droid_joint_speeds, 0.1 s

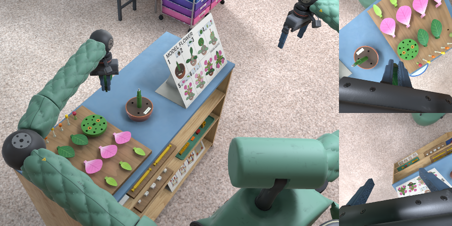R joints 37 102 -12 112 -70 110 -160, 493 -651 429, 0 0 -100, 0 100 0, 110. L joints 100 23 -93 83 104 -101 31, 832 22 253, -16 10 -98, 49 87 1, 12. Torso joints 616. Camera -77 450 1293, 48 -42 -77, -60 -80 5

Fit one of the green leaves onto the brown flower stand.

[0.02, 0.01, -0.04, 0.02, 0.00, -0.02, 0.00, 0.00, 0.01, -0.29, 0.03, -0.27, 0.20, 0.15, 1.45, 1.00, 0.010]
